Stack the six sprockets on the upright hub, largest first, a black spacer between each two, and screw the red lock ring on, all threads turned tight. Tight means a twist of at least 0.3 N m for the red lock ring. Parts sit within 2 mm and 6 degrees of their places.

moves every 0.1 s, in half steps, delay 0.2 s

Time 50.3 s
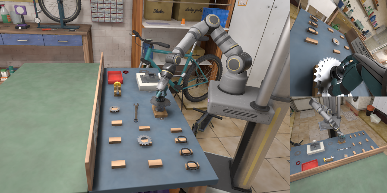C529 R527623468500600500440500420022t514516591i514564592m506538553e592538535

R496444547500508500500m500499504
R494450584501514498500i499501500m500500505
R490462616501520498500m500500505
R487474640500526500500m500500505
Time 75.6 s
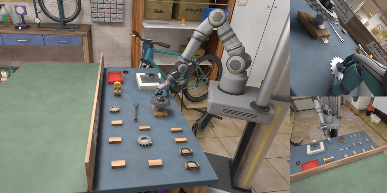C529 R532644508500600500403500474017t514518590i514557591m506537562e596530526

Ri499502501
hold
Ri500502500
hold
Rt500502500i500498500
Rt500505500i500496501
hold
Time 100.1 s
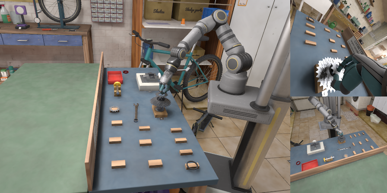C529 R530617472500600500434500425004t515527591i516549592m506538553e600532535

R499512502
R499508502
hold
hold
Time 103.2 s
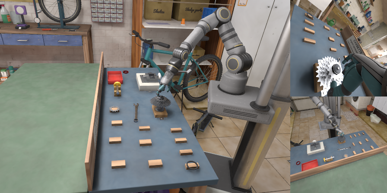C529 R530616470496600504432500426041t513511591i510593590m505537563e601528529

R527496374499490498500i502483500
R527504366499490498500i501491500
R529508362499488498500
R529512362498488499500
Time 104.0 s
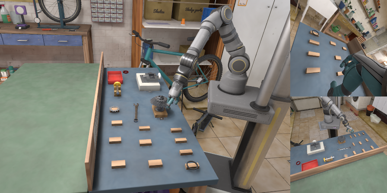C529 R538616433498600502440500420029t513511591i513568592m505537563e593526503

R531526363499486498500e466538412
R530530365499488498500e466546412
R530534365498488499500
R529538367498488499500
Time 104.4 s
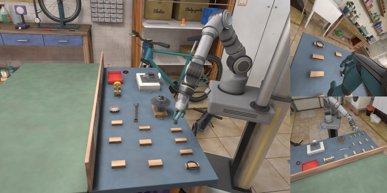C529 R543620411499600502446501416029t513511591i513568592m505537563e588531489

R529542369498488499500
R526550378498490499500
R522554392498492499500
R518552420498494499500
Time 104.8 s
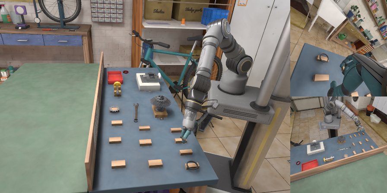C529 R547626391500600501452501413029t513511591i513568592m505537563e584541475

R512546447
R506530473
hold
hold
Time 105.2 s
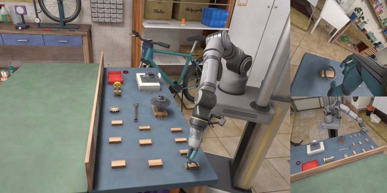C529 R550634378500600501454501411029t513511591i513568592m505537563e583549466

hold
hold
R499508502
R499516502
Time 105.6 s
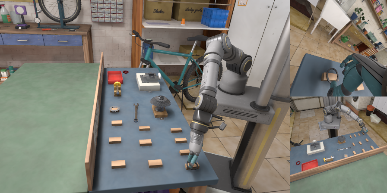C529 R550636377500600500455500411029t513511591i513568592m505537563e583550466

R499522502
R499522502
R499518502
R499514502
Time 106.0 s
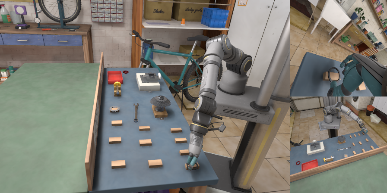C529 R550639377500600500455501411029t513511591i513568592m505537563e583551465

hold
hold
hold
hold
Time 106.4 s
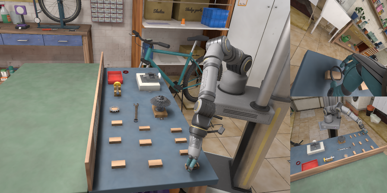C529 R550640377500600500454500411029t513511591i513568592m505537563e583552464

Rt500503500i500497500
Rt501509500i501491500
Rt501509500i501495500
Rt500503500i500498499m500500499
Rt500502499i500498498m500500497
Rt500502499i500496499
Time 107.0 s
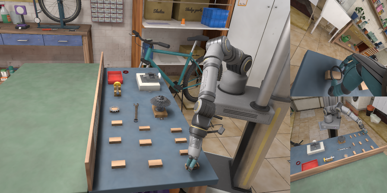C529 R550640377500600500455500411022t513516591i513564592m505537563e583552464

Rm500500497
Rt500503499m500500498
R499498502m500500498
R499486504
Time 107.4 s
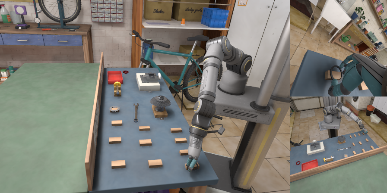C529 R550640377500600500455500411022t513515591i513563591m505537559e583552464

R498472508
R493450529t501505499i501495498
R486436554498502499500
R479428584498504499500t501506499i501494498m500500498
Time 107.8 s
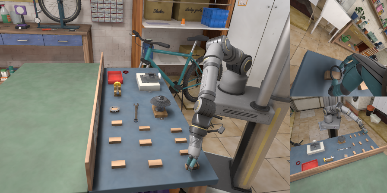C529 R550638377500600501455501411022t513515590i513563592m506537558e583550466

R473430605500506500500
R470436621500506500500t500508498i501492498m500500498
R467444630500508500500
R468450636500508500500t500509498i501491498m500501498
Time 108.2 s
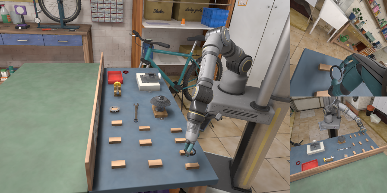C529 R547628389500600500453500412022t513515591i514563591m506537556e583540478

R467456638500508500500
R467462638502508499500
R465466640502508499500e514480613
R465470640501508498500
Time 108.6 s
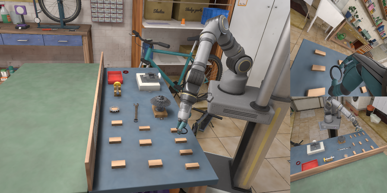C529 R542620409500600499449499414022t513515591i513563592m506538554e586532494

R466472642500508500500
R466476642500508500500
R465480644500508500500t502510498i502491497m500500499
R463484644501508498500
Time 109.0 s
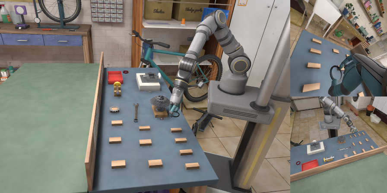C529 R536616430500600499445499416022t513515591i513563592m506538554e589530511

R463488644501508498500
R466494636
R469504624500506500500
R478514596
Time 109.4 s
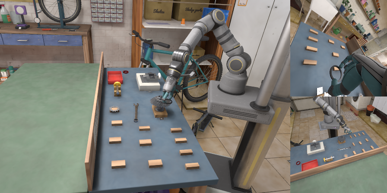C529 R530613452500600500442500419022t513516591i514563592m506538553e593532527

R484522566
R492520535
hold
hold
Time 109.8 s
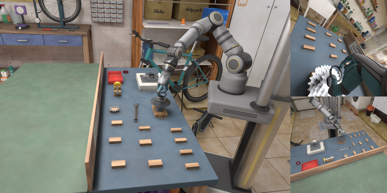C529 R527615466500600499440499420022t514516591i514563592m506538553e595536535

hold
hold
R499506504
R499512504
R499518504
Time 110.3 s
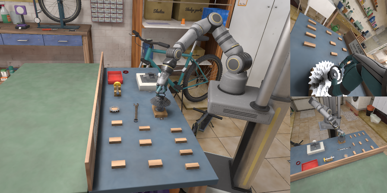C529 R526617468500600500440500420022t514516591i514563592m506538553e595536535

R499520502
R499520502
R499518502
R499512502
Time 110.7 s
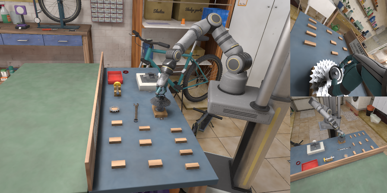C529 R526619468500600500440500420022t514516591i514563592m506538553e594537535

hold
hold
hold
R500500500
